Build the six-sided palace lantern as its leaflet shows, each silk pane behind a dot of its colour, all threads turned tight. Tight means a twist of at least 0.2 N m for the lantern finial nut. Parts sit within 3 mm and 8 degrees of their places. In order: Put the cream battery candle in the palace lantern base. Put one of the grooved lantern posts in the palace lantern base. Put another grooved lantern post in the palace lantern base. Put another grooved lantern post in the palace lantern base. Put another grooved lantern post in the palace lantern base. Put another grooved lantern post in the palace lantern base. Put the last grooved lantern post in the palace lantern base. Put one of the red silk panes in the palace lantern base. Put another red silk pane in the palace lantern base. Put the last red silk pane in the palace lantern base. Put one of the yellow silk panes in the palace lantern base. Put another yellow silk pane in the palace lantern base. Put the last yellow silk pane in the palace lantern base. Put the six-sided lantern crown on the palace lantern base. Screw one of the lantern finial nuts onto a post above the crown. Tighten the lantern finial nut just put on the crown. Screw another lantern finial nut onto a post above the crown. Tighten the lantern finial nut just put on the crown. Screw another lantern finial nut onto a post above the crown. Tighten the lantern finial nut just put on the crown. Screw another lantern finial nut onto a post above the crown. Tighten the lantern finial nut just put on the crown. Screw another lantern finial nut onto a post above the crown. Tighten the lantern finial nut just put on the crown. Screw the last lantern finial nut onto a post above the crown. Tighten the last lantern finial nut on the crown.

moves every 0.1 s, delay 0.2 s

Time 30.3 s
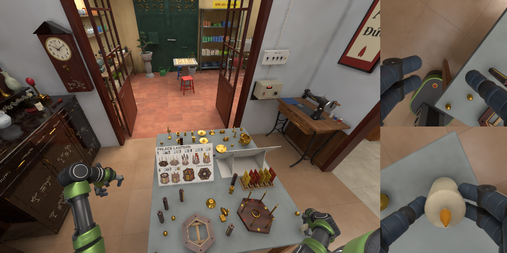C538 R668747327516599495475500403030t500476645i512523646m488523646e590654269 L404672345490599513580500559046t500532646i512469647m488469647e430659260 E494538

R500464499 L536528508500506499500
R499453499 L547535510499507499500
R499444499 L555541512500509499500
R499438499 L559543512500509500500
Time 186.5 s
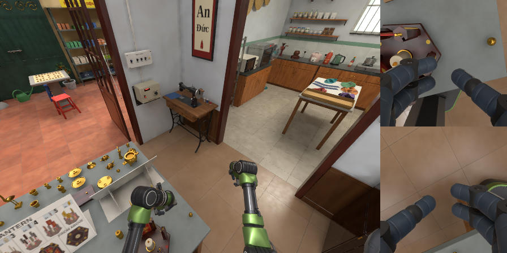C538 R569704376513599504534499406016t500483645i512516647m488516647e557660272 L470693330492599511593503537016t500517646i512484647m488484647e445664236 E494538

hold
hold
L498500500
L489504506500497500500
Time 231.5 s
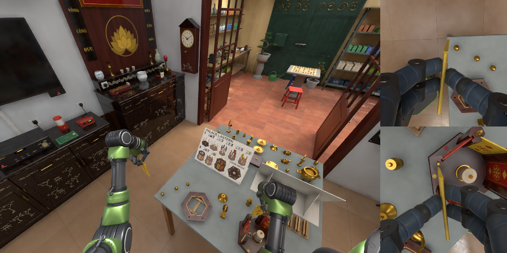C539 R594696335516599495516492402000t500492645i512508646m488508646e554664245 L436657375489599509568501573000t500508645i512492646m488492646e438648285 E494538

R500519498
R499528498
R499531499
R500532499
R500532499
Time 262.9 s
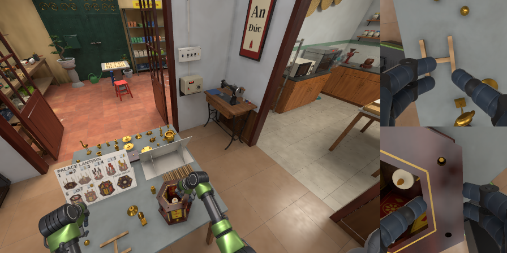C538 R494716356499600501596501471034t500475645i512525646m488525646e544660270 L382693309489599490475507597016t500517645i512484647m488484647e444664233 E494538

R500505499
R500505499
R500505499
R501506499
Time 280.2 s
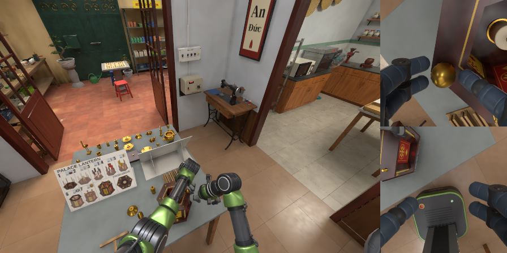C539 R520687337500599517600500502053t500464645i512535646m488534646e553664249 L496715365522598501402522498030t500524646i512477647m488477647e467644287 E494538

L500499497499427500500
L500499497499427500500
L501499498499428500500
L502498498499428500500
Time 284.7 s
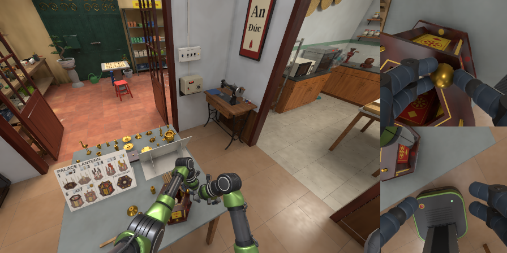C539 R520687337500599517600500502053t500464645i512535646m488534646e553664249 L497715365487598517562521424016t500517645i512486646m488483647e464643289 E494538

L496498498500570500500
L496498499500570500500
L496498499500570500500
L496499500500570501500
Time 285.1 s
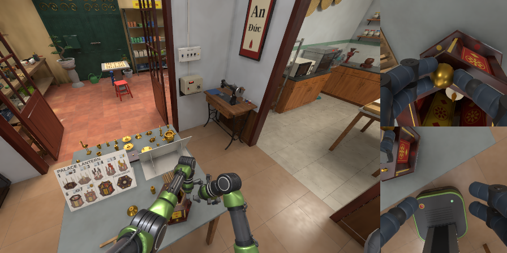C539 R520687337500599517600500502053t500464645i512535646m488534646e553664249 L497715365504598521484521404016t500517645i512486646m488483647e466641291 E494538

L496499501500571501500
L497498501500571501500
L497498501500571500500
L498498501501570500500
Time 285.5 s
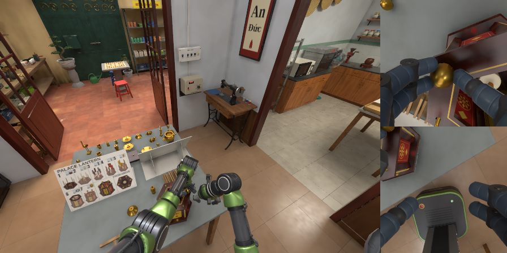C538 R520687337500599517600500502053t500464645i512535646m488534646e553664249 L496715365518598510417521448016t500517645i512485646m488483647e468641290 E494538

L499499501501570500500
L500499501501570500500
L500498501501570500500
L501498501501570500500t500487495i500508497m500512495
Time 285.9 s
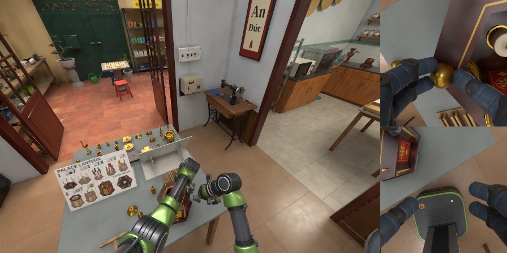C539 R520687337500599517600500502053t500464645i512535646m488534646e553664249 L496715365521598495404521518016t500517645i512485646m488483647e467644286 E494538

L501499501501570500500
L502499500501571500500
L502498499500571499500
L502498499500566499500
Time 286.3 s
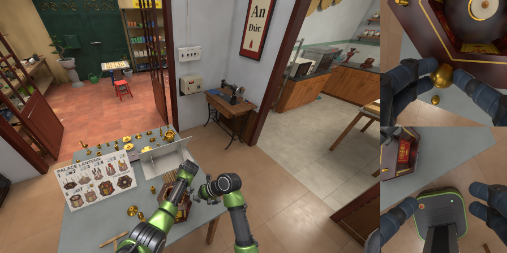C539 R520687337500599517600500502053t500464645i512535646m488534646e553664249 L496715366510598481450521584016t500517645i512485646m488483646e466647282 E494538

L502498499501546499500
L501498499501524499500
hold
hold
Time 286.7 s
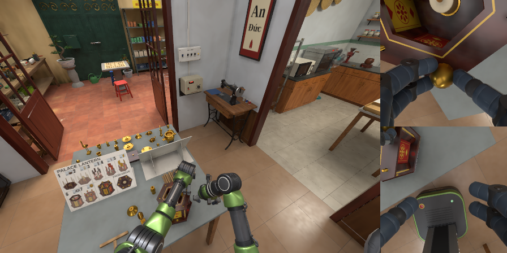C539 R520687337500599517600500502053t500464645i512535646m488534646e553664249 L496715366495598480518521596016t500517645i512485646m488483646e463649280 E494538

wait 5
L500497498
hold
hold
hold
L500497499500498500500t500494498i500504499m500506498
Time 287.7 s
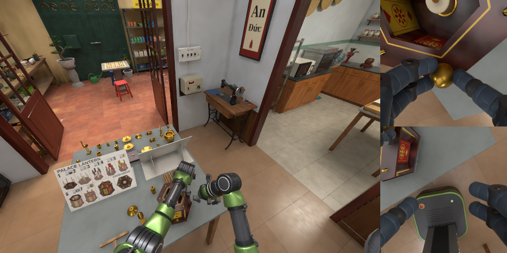C539 R520687337500599517600500502053t500464645i512535646m488534646e553664249 L496715366495598480519521596016t500517645i512486646m488483646e463649280 E494538

L501497499500495499500t500499500i500501500m500501500
L501497499500485499500t500501500i500499500m500499500
L500498498500473500500t500503500i500497500m500497500
L499499498499456500500t500504499i500496499m500496499
L498500498499441500500m500496500
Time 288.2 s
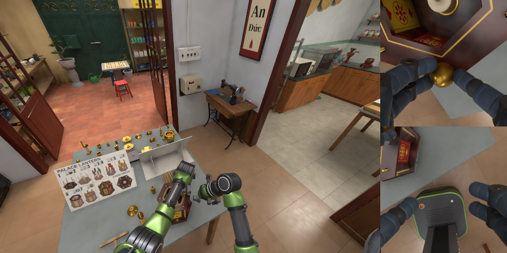C539 R520687337500599517600500502053t500464645i512535646m488534646e553664249 L497715366497598479513521597019t500519645i512484647m488482647e463649280 E494538

L497499499500432500500t500503500i500497500m500497500
L497499498500428501500t500501500
L497499497500427501500t500501501i500497501
L497499497500427501500
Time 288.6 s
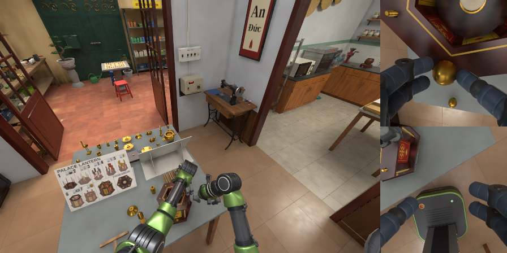C539 R520687337500599517600500502053t500464645i512535646m488534646e553664249 L496715366511598481454522586026t500523644i512481646m488478646e465648282 E494538

L498499497500428501500i500498500
L499500497499428501500
L500499497499428501500t500501500i500499500
L500499497499428501500
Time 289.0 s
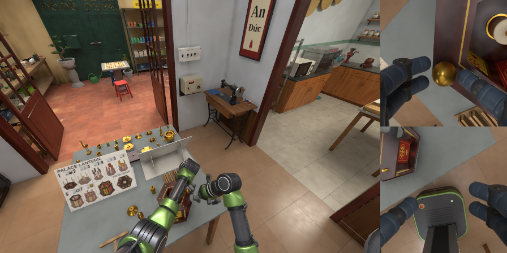C538 R520687337500599517600500502053t500464645i512535646m488534646e553664249 L496715365522598498403522509029t500524645i512478646m488477647e467644286 E494538

L500499497499428500500
L501499497499428500500
L501499497499428500500
L501498498499427500500
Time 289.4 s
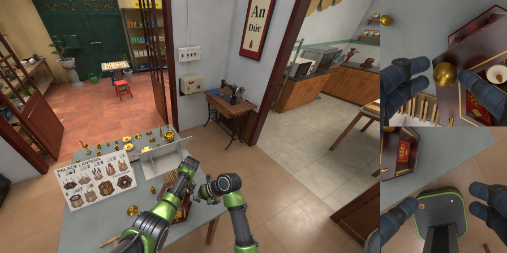C539 R520687337500599517600500502053t500464645i512535646m488534646e553664249 L496715365517598513423521439030t500525645i512477646m488477647e468641289 E494538

L501499498499427500500
L501499499500427500500
L501499499500428500500
L501499500500428499500
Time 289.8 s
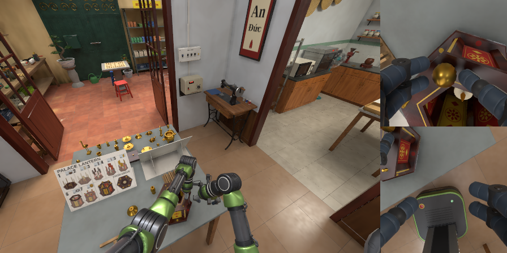C539 R520687337500599517600500502053t500464645i512535646m488534646e553664249 L497715365498598521508521403030t500525645i512477646m488477647e466641291 E494538

L501499500500428499500
L500500500500427499500
L500499501500427499500
L500499501500427499500
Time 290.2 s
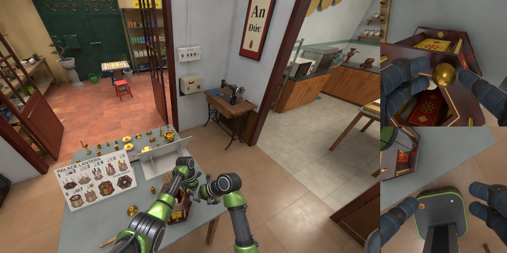C539 R520687337500599517600500502053t500464645i512535646m488534646e553664249 L497715365482598512580521444030t500525645i512477646m488477647e464644287 E494538

L499499501500428499500
L499499501500428500500
L498499500500428500500
L499499500501432500500
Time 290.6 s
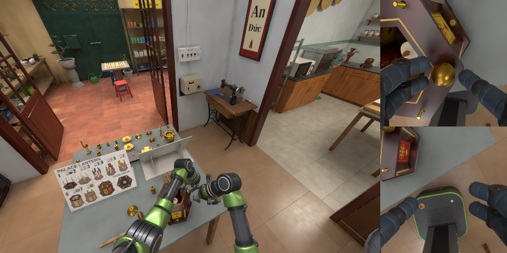C539 R520687337500599517600500502053t500464645i512535646m488534646e553664249 L497715366480598494594521526030t500525645i512477646m488477647e462647283 E494538

L499499500501452500500
L500499500
L500499500501492500500
hold
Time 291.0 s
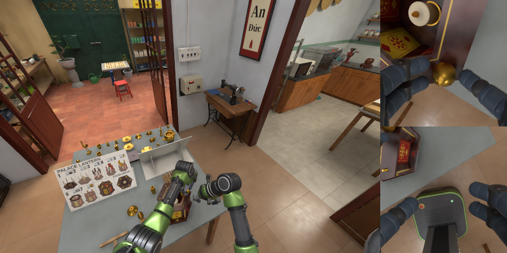C539 R520687337500599517600500502053t500464645i512535646m488534646e553664249 L497715366488598482556522580030t500525645i512477646m488477647e463649281 E494538

hold
L499499498500502500500t500496500i500504500m500504500
L499500498500505500500t500495500i500505500m500505500
L499500498501510500500t500495500m500505500
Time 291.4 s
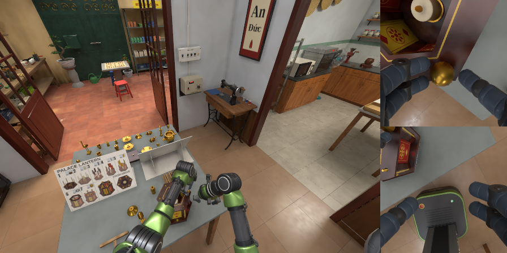C539 R520687337500599517600500502053t500464645i512535646m488534646e553664249 L497715366489598482551521584030t500525645i512477646m488477647e463649281 E494538

L500500498501515500500t500495500i500505500m500505500
L500499498500526500500t500495500i500505500m500505500
L500500497500537500500t500501500i500505500m500499500
L500500497500551500500t500495498i500503499m500503499
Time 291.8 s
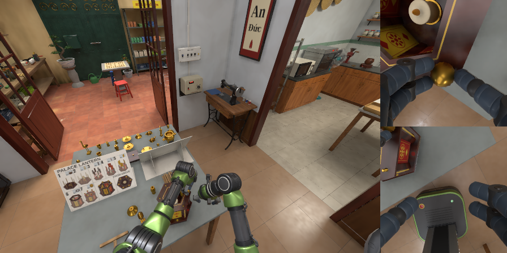C539 R520687337500599517600500502053t500464645i512535646m488534646e553664249 L497715366487598484559521578020t500519645i512482647m488482647e462649281 E494538

L501500497500561500500t500489495i500506497m500507497
L501499497500568500500t500486495i500506497m500509497
L501499496500570500500t500486494i500507497m500510496
L500499495500570499500t500486495
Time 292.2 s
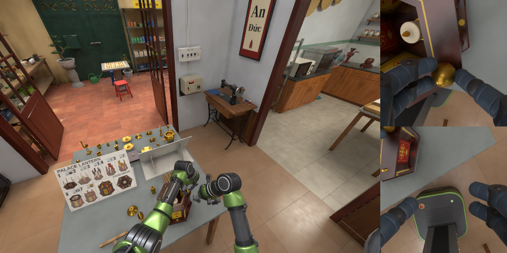C539 R520687337500599517600500502053t500464645i512535646m488534646e553664249 L497715366480598493591521536018t500519645i512485646m488483647e462648282 E494538

L499499495499570499500m500511496
L498499496499570500500
L497499496499570500500
L497499497500570500500
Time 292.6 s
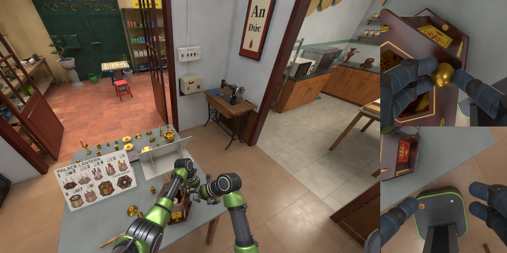C539 R520687337500599517600500502053t500464645i512535646m488534646e553664249 L497715365481598510587521456016t500517644i512485646m488483646e463645286 E494538

L497499497500570500500
L497499498500570501500
L496499498500570501500
L496498499500570501500
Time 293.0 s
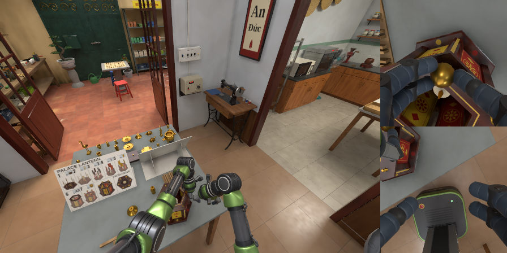C539 R520687337500599517600500502053t500464645i512535646m488534646e553664249 L497715365495598521525522406016t500517645i512485646m488483646e465642290 E494538

L497498500500570501500
L497499500500570501500
L497499501500571501500
L498499501500571501500
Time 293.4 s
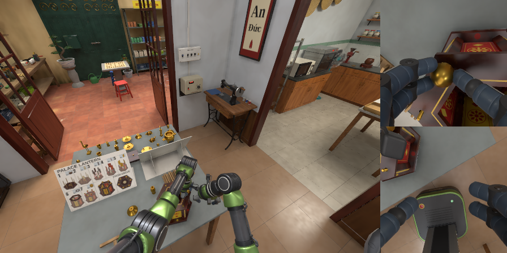C538 R520687337500599517600500502053t500464645i512535646m488534646e553664249 L496715365514598516437522425016t500517645i512485646m488483646e467641290 E494538

L498499501501571501500
L499499501501570500500
L500499501501570500500
L500499501501570500500
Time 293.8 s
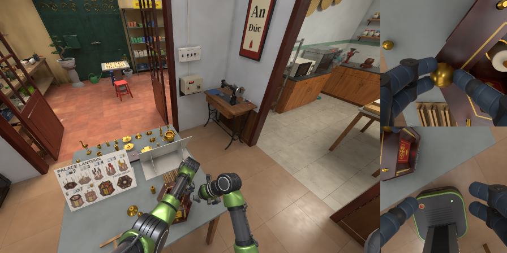C538 R520687337500599517600500502053t500464645i512535646m488534646e553664249 L496715365521598502403521488016t500517645i512485646m488483646e468643287 E494538

L501498501501570500500
L501499501501570500500
L502499500501570500500
L502499500501570500500
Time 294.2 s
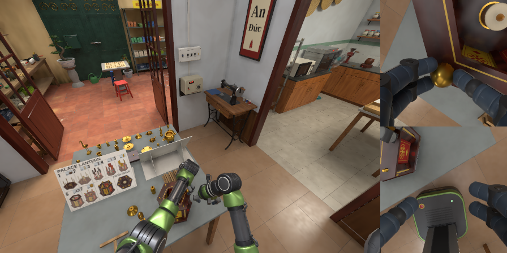C539 R520687337500599517600500502053t500464645i512535646m488534646e553664249 L496715366516598486427522564016t500517645i512485646m488483646e466646283 E494538

L502499499501566499500
L502499499501547499500
hold
L500498498501508499500
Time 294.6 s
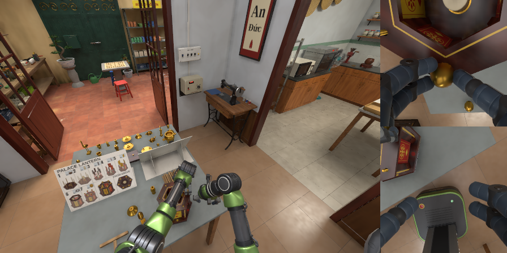C539 R520687337500599517600500502053t500464645i512535646m488534646e553664249 L496715366498598479507521597016t500517645i512485646m488483646e464649280 E494538

hold
hold
L500499498499498500500t500491497i500506498m500509497
L500498498499494500500t500497499i500502499m500503499
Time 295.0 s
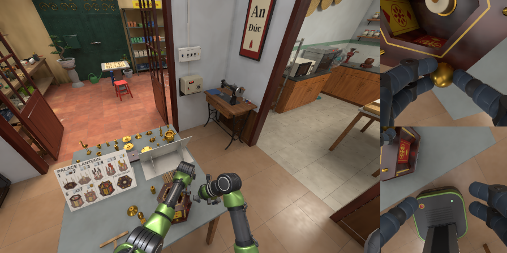C539 R520687337500599517600500502053t500464645i512535646m488534646e553664249 L496715366496598480520520596016t500517645i512485646m488483646e463649280 E494538

L500498498499485500500t500501500i500499500m500499500
L499499498500473500500t500502500i500498500m500498500
L499499498499456500500t500503500i500496500m500497500
L498499498500441500500t500503500i500496500m500496500
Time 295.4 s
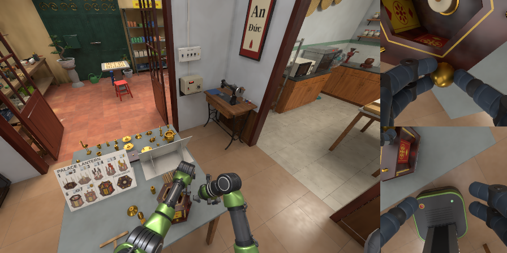C539 R520687337500599517600500502053t500464645i512535646m488534646e553664249 L496715366497598479513521597018t500519645i512485646m488482647e463649280 E494538

L497499498500432501500
L497500498500428501500t500501499i500498500
L497499498500428501500i500498500m500498500
L498499498500428501500t500501500i500498500
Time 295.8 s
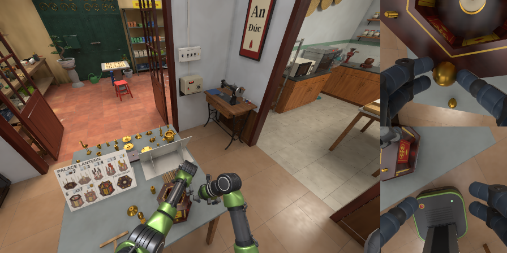C539 R520687337500599517600500502053t500464645i512535646m488534646e553664249 L496715366511598481454522586026t500522645i512480646m488479647e465648282 E494538

L499499497500428501500t500501501i500498500
L499499496499427501500
L500499496499427501500i500499501
L500499497499428501500
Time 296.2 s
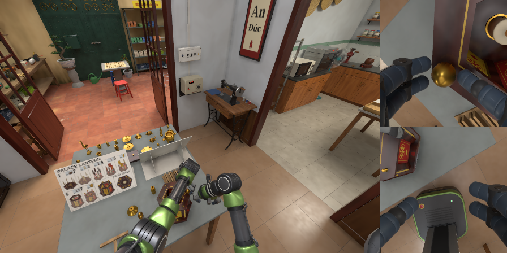C539 R520687337500599517600500502053t500464645i512535646m488534646e553664249 L496715365521598498403522509029t500524645i512478646m488477647e467644286 E494538

L500499497499428500500i500499500
L500499497499428500500
L501499498499427500500
L501499498499428500500
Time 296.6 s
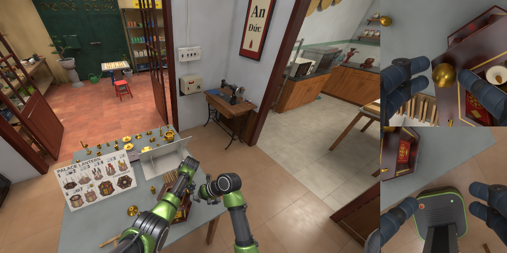C539 R520687337500599517600500502053t500464645i512535646m488534646e553664249 L496715365515598515431521431030t500524645i512477647m488477647e467641290 E494538

L501499498499428500500
L501499499499428500500
L501499500499427500500
L501499500500427500500
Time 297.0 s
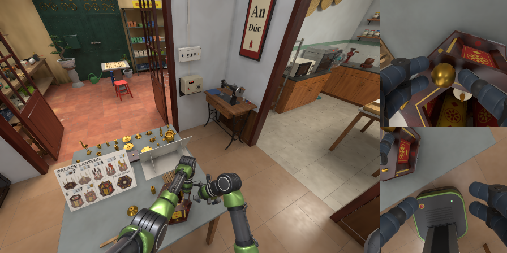C539 R520687337500599517600500502053t500464645i512535646m488534646e553664249 L497715365498598521508521403030t500524645i512477646m488477647e466641290 E494538

L501499500500427500500
L501499500500428500500
L500499501500428499500
L499499501500428498500
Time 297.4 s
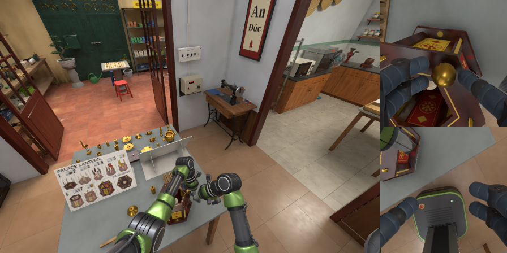C539 R520687337500599517600500502053t500464645i512535646m488534646e553664249 L497715365484598513574521436030t500524645i512477646m488477647e464643288 E494538

L498500501501427498500
L498499501501427498500
L498500500501428499500
L499500500501432499500
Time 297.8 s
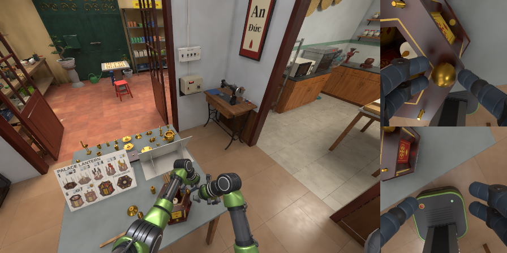C539 R520687337500599517600500502053t500464645i512535646m488534646e553664249 L497715366481598494594520526030t500524645i512477646m488477647e462648283 E494538

L500499500502452499500
hold
hold
hold
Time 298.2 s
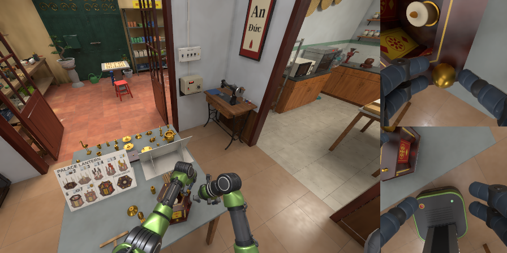C538 R520687337500599517600500502053t500464645i512535646m488534646e553664249 L497715366490598484557519580030t500524645i512477646m488477647e462649280 E494538

L499500499500500500500
hold
hold
hold
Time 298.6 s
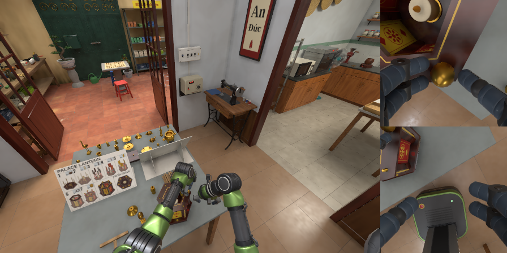C539 R520687337500599517600500502053t500464645i512535646m488534646e553664249 L497715366491598484551518584030t500524645i512477646m488477647e462650279 E494538

hold
hold
L499500498
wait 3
L500498500500502500500t500496500i500504500m500505500
L500497500500504500500t500495500
L501497500500509500500t500495500i500504500m500505500
